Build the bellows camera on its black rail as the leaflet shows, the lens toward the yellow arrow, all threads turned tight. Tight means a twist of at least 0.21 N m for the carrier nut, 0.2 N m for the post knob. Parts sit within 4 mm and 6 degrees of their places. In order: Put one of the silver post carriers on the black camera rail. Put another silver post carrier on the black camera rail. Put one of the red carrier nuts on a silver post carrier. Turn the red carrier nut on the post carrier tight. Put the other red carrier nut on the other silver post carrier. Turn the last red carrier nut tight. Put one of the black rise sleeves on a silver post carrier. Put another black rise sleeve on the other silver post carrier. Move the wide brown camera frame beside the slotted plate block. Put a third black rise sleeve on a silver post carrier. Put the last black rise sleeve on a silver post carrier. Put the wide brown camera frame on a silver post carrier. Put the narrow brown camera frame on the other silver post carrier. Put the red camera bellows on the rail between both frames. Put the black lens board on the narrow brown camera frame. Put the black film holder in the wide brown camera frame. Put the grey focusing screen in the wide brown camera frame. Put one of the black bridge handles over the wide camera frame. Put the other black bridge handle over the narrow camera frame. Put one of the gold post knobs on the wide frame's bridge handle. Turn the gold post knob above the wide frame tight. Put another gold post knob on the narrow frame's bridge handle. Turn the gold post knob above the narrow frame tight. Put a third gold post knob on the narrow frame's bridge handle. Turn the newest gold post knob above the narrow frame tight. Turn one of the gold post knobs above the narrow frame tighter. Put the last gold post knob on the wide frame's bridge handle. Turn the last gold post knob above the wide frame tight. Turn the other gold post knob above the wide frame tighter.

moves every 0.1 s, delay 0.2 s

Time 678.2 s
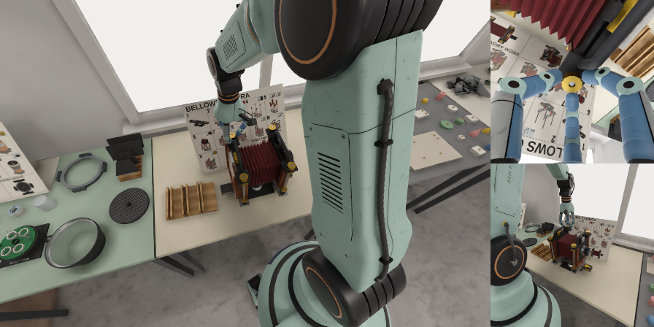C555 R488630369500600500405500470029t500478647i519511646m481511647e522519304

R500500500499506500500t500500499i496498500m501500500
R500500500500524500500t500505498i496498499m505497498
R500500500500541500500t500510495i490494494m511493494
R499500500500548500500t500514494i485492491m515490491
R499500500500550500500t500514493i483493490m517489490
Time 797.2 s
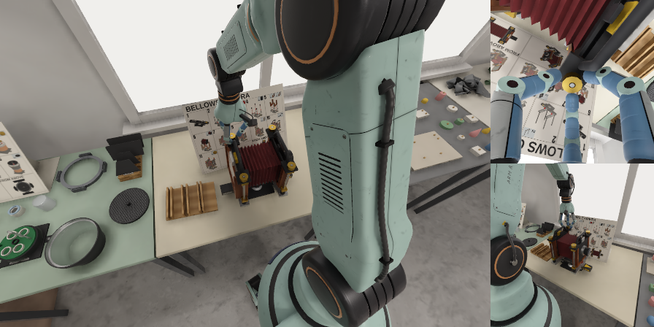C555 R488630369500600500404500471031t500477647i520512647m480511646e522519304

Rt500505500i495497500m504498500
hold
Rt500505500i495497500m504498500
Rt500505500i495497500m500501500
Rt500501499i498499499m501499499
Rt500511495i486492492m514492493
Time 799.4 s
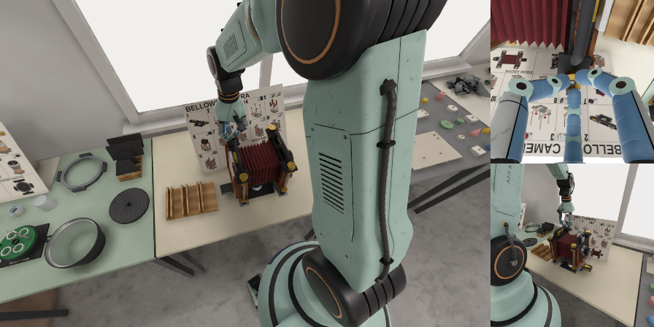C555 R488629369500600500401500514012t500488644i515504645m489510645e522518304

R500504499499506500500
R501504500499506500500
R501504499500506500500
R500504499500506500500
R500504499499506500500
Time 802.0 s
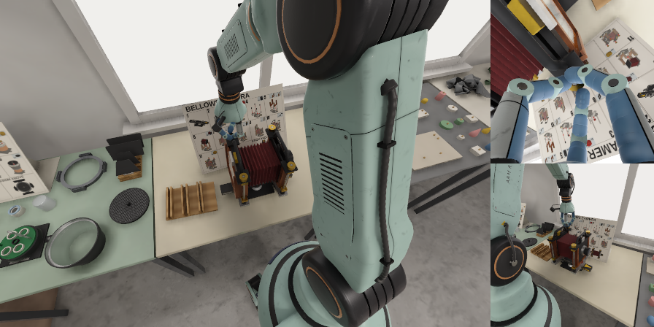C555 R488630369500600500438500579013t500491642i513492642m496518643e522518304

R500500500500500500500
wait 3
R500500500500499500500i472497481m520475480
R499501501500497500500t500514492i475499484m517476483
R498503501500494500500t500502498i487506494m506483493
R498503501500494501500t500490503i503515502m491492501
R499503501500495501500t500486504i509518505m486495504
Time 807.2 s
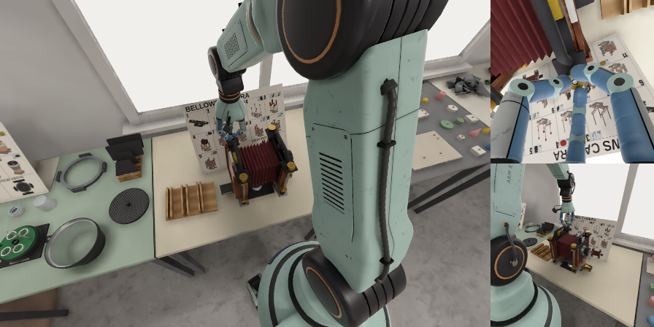C555 R488630369500600500417500556014t500490643i518496644m495516644e522518304

R497503498500506501500
R497503498500506500500
R496503498500506500500
R496503498499506501500
R496503498499506501500
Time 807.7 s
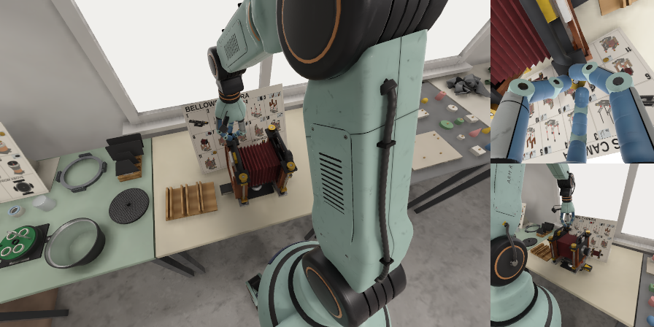C555 R489630369500600500424500564014t500491643i518494644m497517644e522518304

R496503498500508501500
R496503497500512501500
R495503497500512501500
R495503497500507501500i475500485m516473479
R494503497
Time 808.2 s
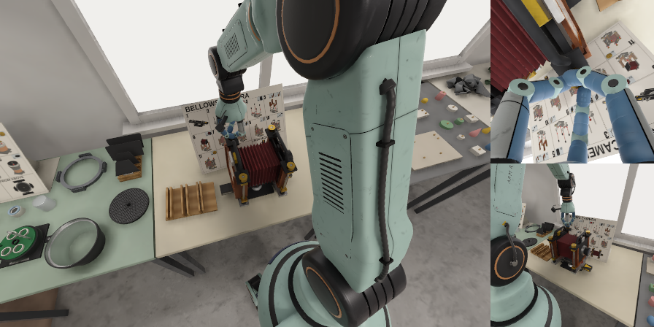C555 R489630370500600500434500575011t500491643i509491639m500518643e521519304

hold
hold
R498500499500500500500
hold
hold
hold
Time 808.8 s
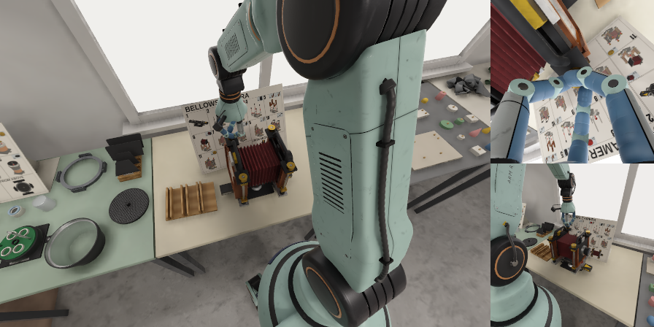C555 R489630370501600500438501578011t500491643i509492640m501518642e522519304

R500500500500500500500
hold
hold
Rt500517489i476500485
R499500499i479497485m516476481
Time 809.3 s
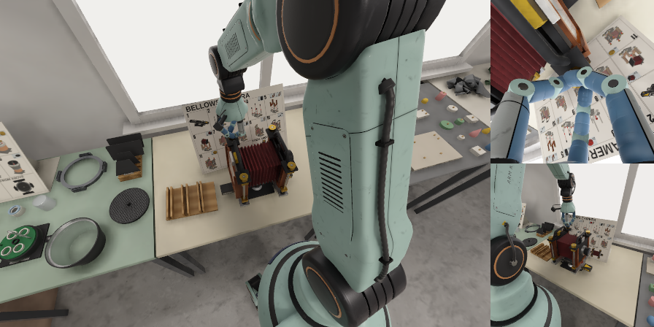C555 R490630370501600499438501579011t500491643i509492640m502518642e522519305

R497501498501497501500t500508494i487501492m510480488
R495502497501494502500t500494501i502510502m495489499
R495502497500494501500t500485504i514517507m484497504
R496502497499496500500t500484504i515517507m480499505
R499503498500496500500t500486504i511513505m482501504
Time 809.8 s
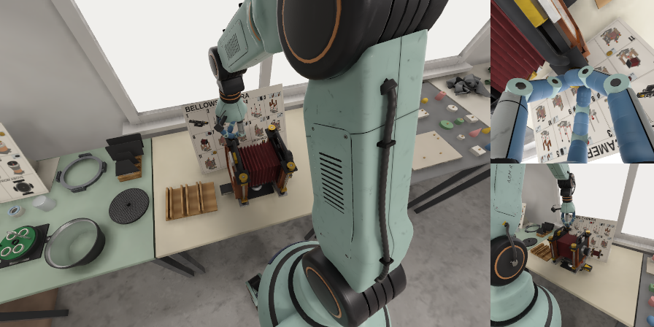C555 R488630370499600500434499575011t500488643i511496640m499516642e522518304

R501503500500495500500t500496501i511511506m488497502
R500503500500491500500t500501500i510512506m496496500
R499504500500484500500t500503500i510512507m500497500
R499504500500472500500i510513507m502499500
R500503501500462499500i505507504
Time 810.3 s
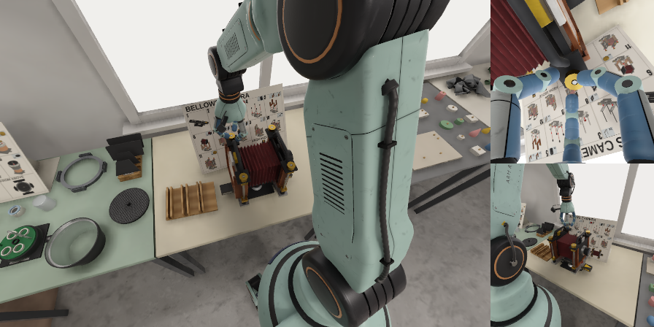C555 R488630369499600500422499563031t500475647i519510645m478512647e522518304

R500500500500458499500i498498499
R500500500500457500500i496495498
R500500500501458500500t500501500i496495498
R500500500501462500500
R500499500500477500500
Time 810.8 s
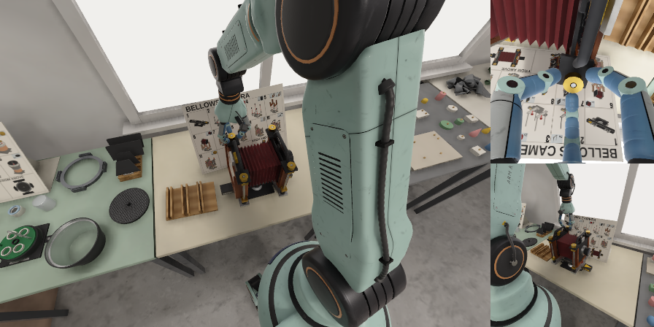C555 R488630369499600500400499499033t500476647i522514648m480511647e522519305

R500500500
hold
hold
Rt500506500i495497500m505498500
hold
Rt500506500i495497500m505497500
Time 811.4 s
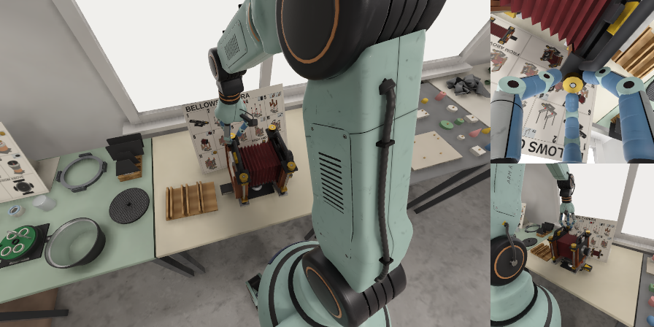C555 R488630369499600500404499471030t500477647i520512647m480511647e522518304

Rt500506499m500500499
Rt500507497i491495495m510494495
Rt500516491i478487486m523487486
Rt500519489i475485483m527485483
Rm526486484
R500499500500501500500m525487485
R500499500500507500500m525488485
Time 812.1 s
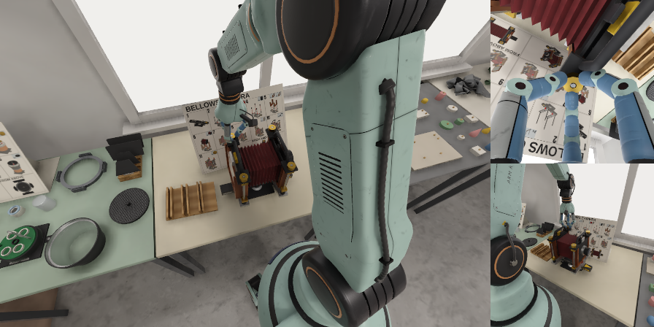C555 R488631369499600500404499471019t500485646i515509647m484509646e522518304

R500500499500513500500
R500500499500515500500
R501504499499516500500i479488486m521489486
R501504499499516500500i477488485m522488485
R500504499499516500500t500514492i476488484
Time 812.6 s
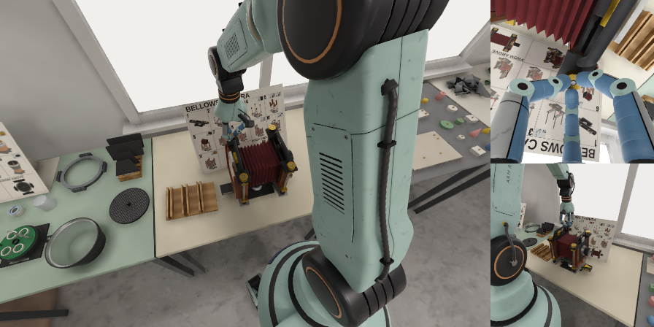C555 R488629369499600500401499487011t500489644i513506645m487507645e522518304

R500504499500516499500t500515491i475488483m523486484
R500504499500516500500i473488482m523485483
R501504499499516500500t500516490i472488481m523484482
R501504499499515500500t500517490i471489480m524483481
R501504499500512500500t500518489i470489479m525482480
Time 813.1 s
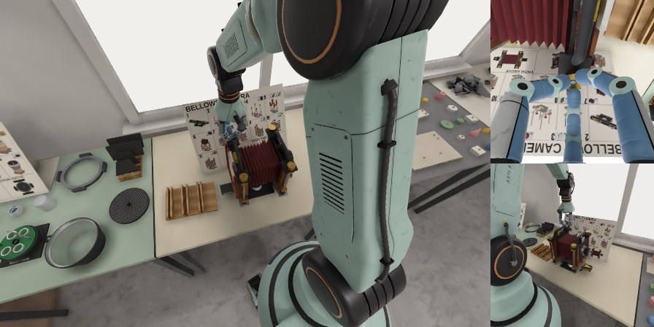C555 R488629369499600501401499516012t500489644i515503645m489509645e522518304

R501504499500508500500t500518488i469489478m525481479
R500504499499506500500t500519488i468489477m526480478
R500504499499506499500
R500504499499506499500t500519487i467489476m526479477
R500504499499506500500
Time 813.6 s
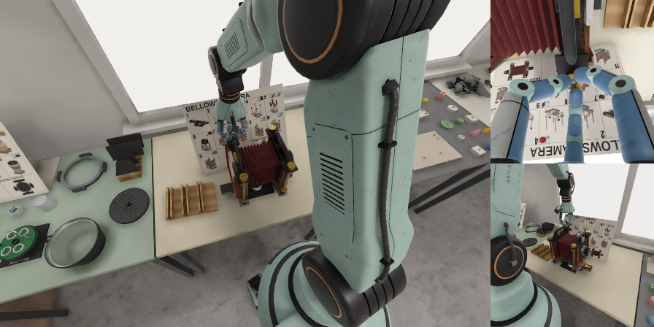C555 R488629369499600500406499535012t500490644i516501645m490512645e522518304

R500504499500506500500
R500504499500506500500
R500504499499506500500
R500504499499506500500
R500504499500506500500
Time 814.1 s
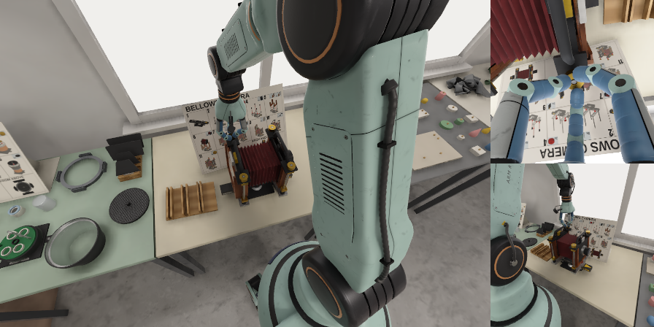C555 R488629370499600500411499545013t500490643i518499645m492513645e522518304

R499504498500507500500
R499504498499510500500
R499504499499514500500
R499503499499517500500
R498503498499517500500
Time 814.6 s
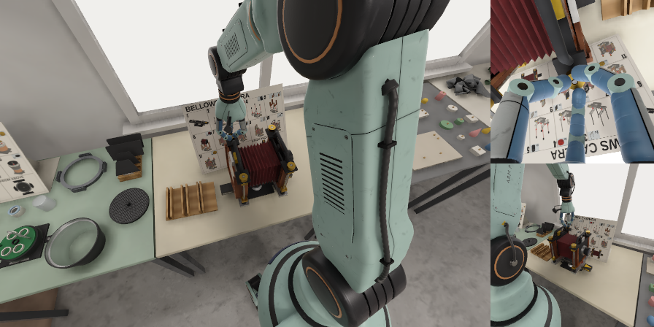C555 R488630370499600500418499557014t500490643i518497644m494515644e522518304

R497503498500516500500
R497503498500515500500
R496502498500509501500t500518489i475500485m518474480
hold
R496502498500501501500
